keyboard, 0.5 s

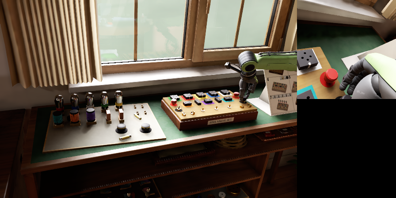R 469 493 1099, -3 100 -4, 63 5 77, 31, tips 13 21 125, 25 66 125, 7 67 125, -11 43 56. Base. Camera 569, 1 43 91, 100 -3 0

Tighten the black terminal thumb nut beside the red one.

> a1 w9 q1 x14 thumb 2 2 0
